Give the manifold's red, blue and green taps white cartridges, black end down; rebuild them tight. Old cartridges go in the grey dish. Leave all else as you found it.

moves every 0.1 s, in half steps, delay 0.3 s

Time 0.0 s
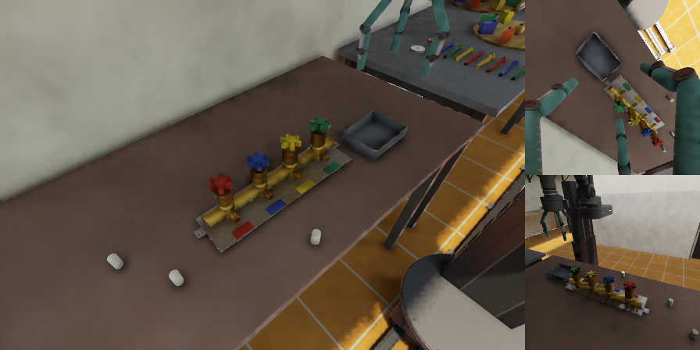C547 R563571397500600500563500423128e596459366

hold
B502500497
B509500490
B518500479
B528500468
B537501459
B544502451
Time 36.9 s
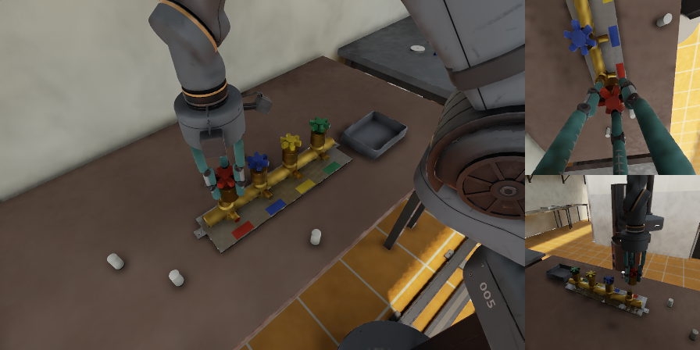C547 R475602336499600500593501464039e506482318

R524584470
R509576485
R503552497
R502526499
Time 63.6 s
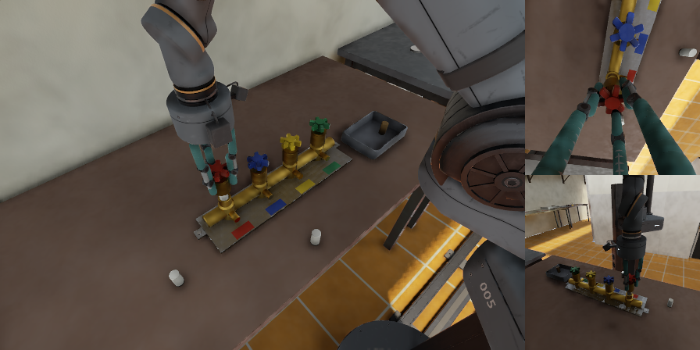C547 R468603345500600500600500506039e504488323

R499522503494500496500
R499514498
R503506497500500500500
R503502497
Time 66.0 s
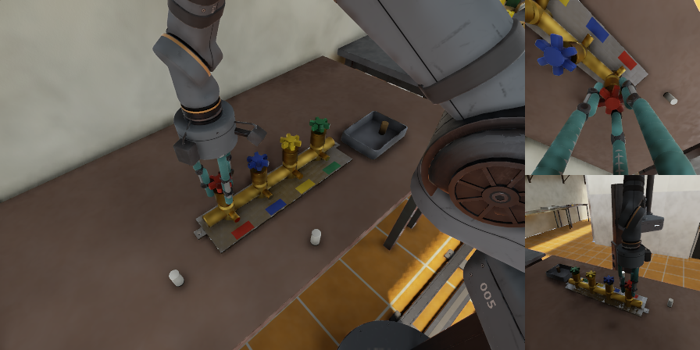C547 R468612345499600500547500412039e499492324

R500500500500608500500
R500500500499608498500
R500500500499608498500
R500500500500608500500
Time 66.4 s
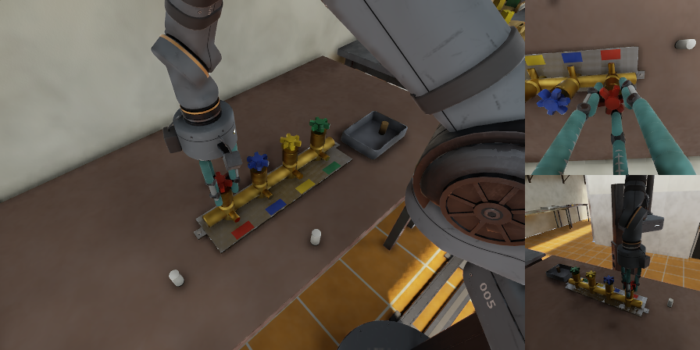C547 R468612345500600500468500405039e497492322

R500500500500608500500
R500500500500608500500
R500500500500610500500
R500500500500608500500
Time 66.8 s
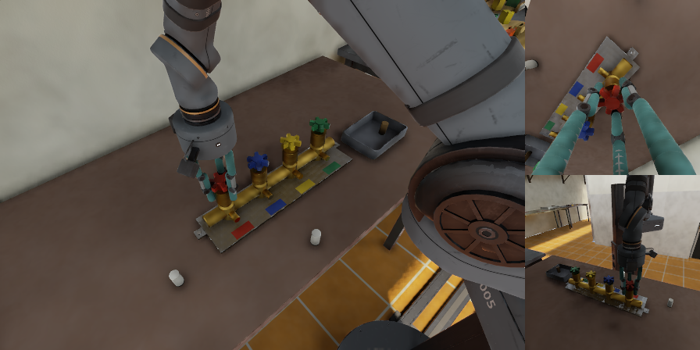C547 R468612345500600500410500457039e497492320

R502500499500608500500
R502500499500608500500
R502500499500610500500
R502500499500610500500
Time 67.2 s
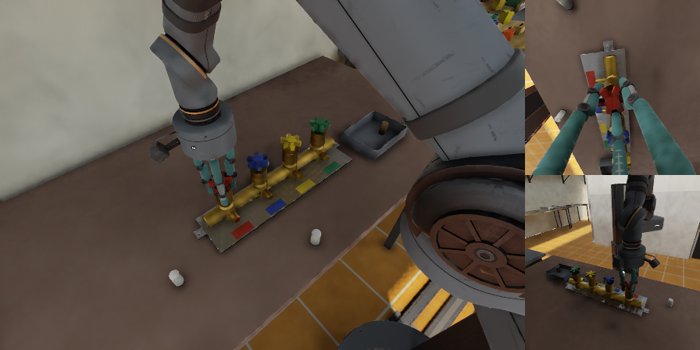C547 R468612345500600500407500537039e496493319

R499500498500608500500
R499500498500608500500
R499500498502604499500
R499500498502586499500
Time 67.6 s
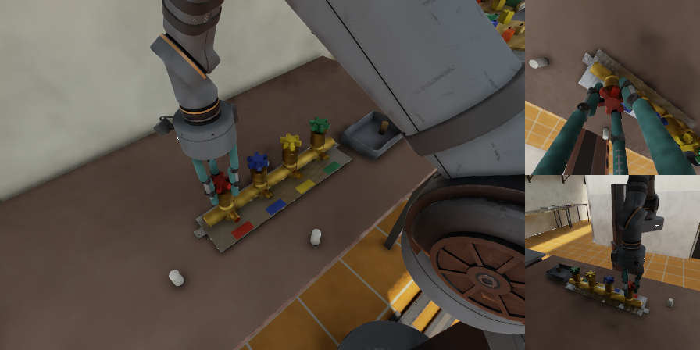C547 R468612345500600500463500593039e496495317

R500500500500562500500
R500500500500534500500
hold
hold
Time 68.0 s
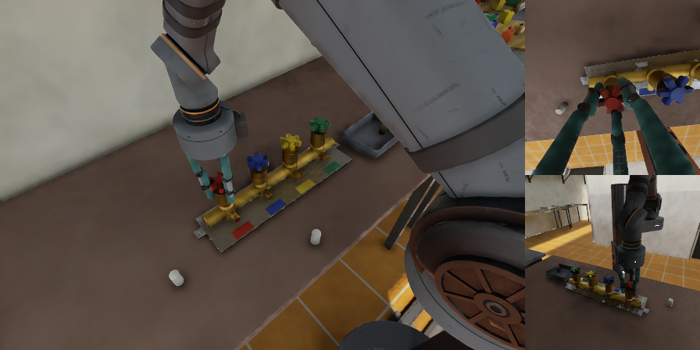C547 R468612345500600500535500594039e496496315

R499500498500500500519
hold
hold
R500500500
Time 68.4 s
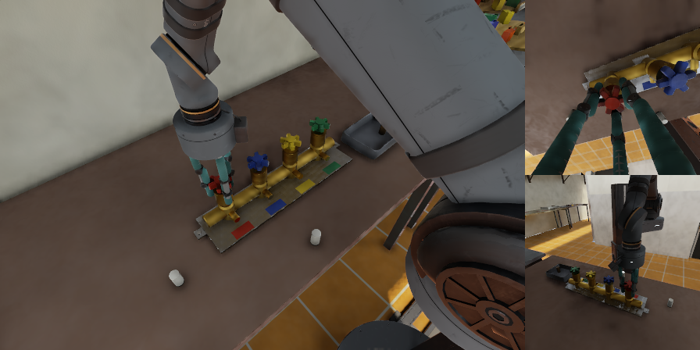C547 R468612345500600500549500587039e496496315

hold
hold
R500500500500494500500
R500500500500464500500
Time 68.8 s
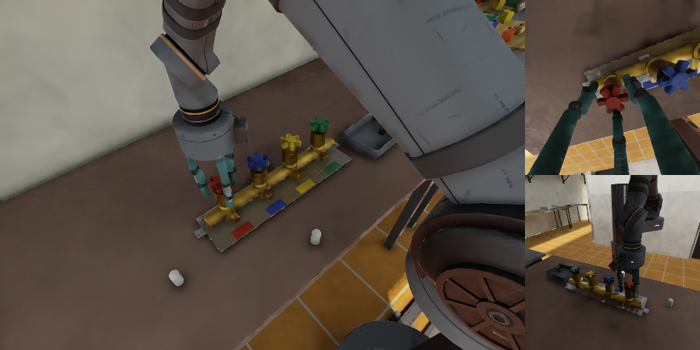C547 R468612344500600500549500587058e496496314

R500500500500430500500
R500500500500406500500
R500500500500394500500
R500500500500390500500
